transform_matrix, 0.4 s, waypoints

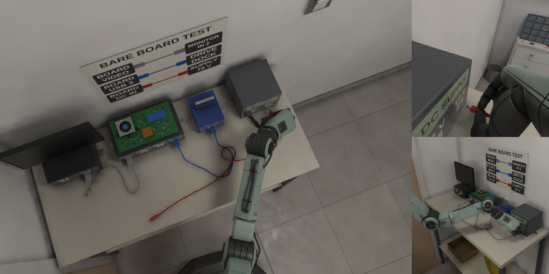R 714 -382 43, 43 -1 -90, 11 -99 6, 0, tips 22 42 129, 25 66 132, 8 54 76, -13 52 67. Camera 354 -27 1418, 25 -7 -97, -28 -96 0
matrix: 0.896 0.113 0.429 0.714 0.129 -0.992 -0.009 -0.382 0.425 0.063 -0.903 0.043; gripper: 0.000; thumb: 0.022 0.042 0.129; index: 0.025 0.066 0.132; middle: 0.008 0.054 0.076; ring: -0.013 0.052 0.067

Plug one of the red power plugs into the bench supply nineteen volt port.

matrix: 0.897 0.113 0.428 0.712 0.129 -0.992 -0.009 -0.383 0.424 0.063 -0.904 0.043; thumb: 0.023 0.049 0.127; index: 0.026 0.059 0.128; middle: 0.008 0.053 0.075
